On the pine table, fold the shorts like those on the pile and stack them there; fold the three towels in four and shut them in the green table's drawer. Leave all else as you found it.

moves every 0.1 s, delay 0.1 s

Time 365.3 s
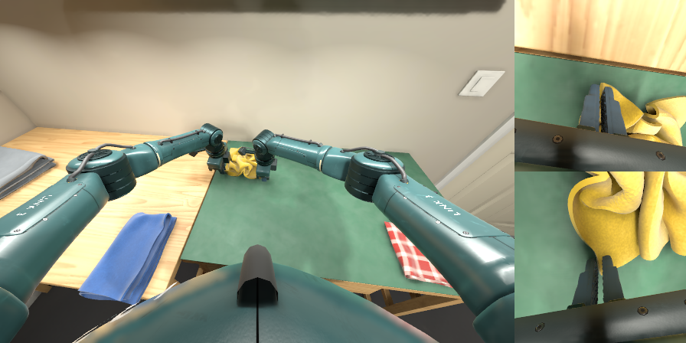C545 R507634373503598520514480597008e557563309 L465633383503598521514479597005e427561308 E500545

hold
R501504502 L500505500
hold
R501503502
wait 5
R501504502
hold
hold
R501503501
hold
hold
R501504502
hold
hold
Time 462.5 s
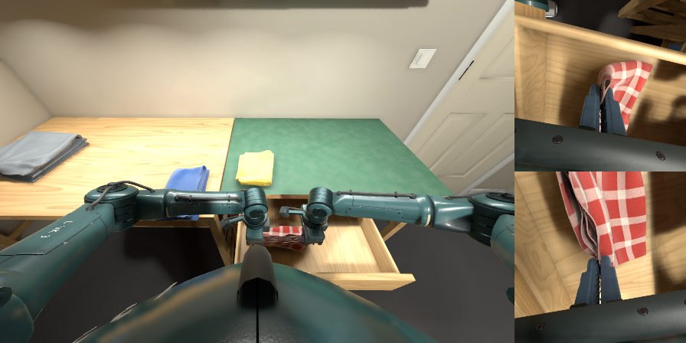C545 R541648314500600500501500600004e606568288 L499647315500600500501500600004e427577301 E500545

R500489506 L499488507
R500486508502500500500 L499486509501499501500
R500485510 L500485510502499501500
R501485511502501500500 L501486510502500500500
R500486511502501500500 L500486511502500500500
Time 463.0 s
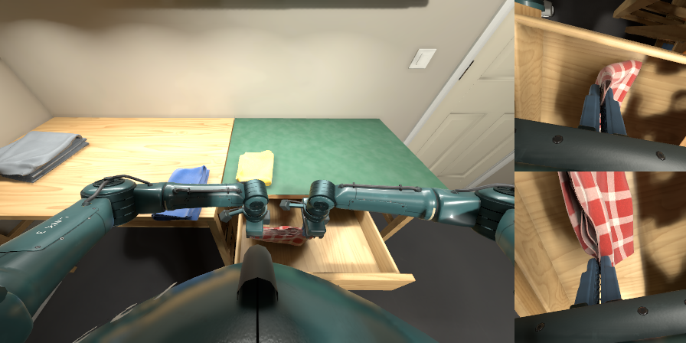C545 R541641319500600503501497600004e607564289 L499640319500600503501497600004e426573303 E500545

R500487512502500500500 L500487512502500500500
R500487513 L500487513502500500500
R500488513502500500500 L500488514
R500488514 L500488514501500500500
R500488514502500500500 L500488514502500500500
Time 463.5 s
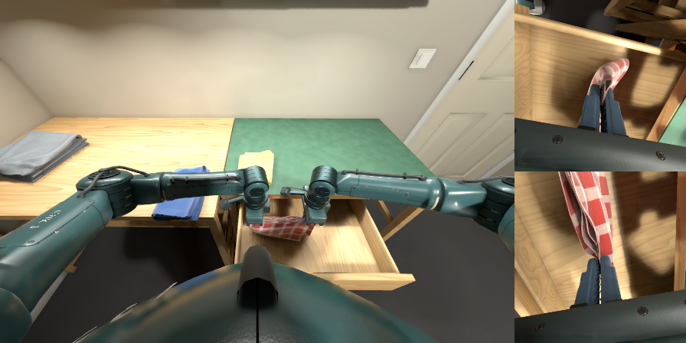C545 R541634326500600507501493600004e607561291 L499633326500600506501494600004e427569305 E500545

R500490514 L500490515502500500500
R501491516502500500500 L500491516502500500500
R501493517502500500500 L501493517502500500500e503492504
R500496517502500500500 L500496517502500500500e504493504
R500498517 L500499517502500500500
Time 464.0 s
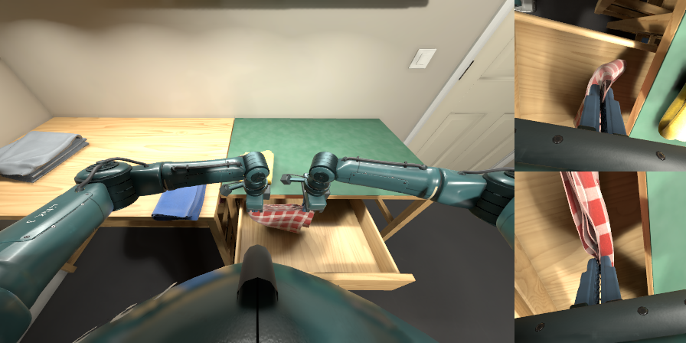C545 R541629335500599510501490599004e605559293 L499628335500599510501490599004e428565307 E500545

R500499518502500500500 L500499518
R500500518e494496506 L500499518501500500500
R501500517502500500500 L500500517502500500500
R500504514 L500504514
R500508510501500500500 L500508510501500500500
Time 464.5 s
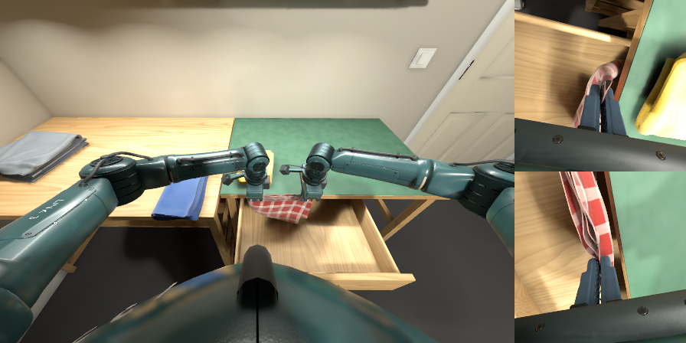C545 R541629344500599513501487599004e602558296 L499628345500599513501487599004e431565307 E500545

R500512504 L500512504
R500514498499500500500 L500514498500500500500
R500512490 L500512491499500500500
R500508485498500500500 L500508485498500500500
R500507483497500500500 L499507482497500500500
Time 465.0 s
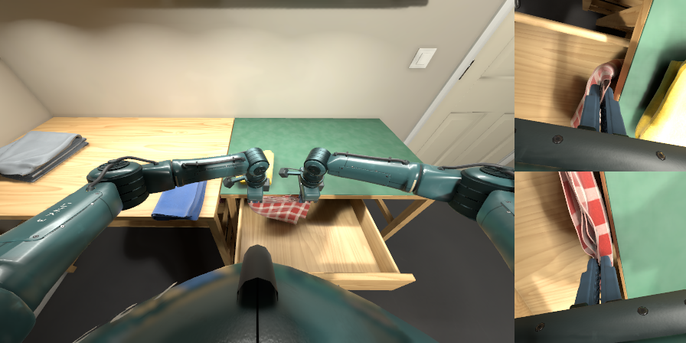C545 R541635343500599513501487599004e601561295 L500634344500599512501488599004e431568306 E500545

R500508484 L499508483497500500500
R500508484498500500500 L500509484497500500500
R500509484497500500500 L500509484
R500510484497500500500 L500509484498500500500
R500510485497500500500 L500510485497500500500
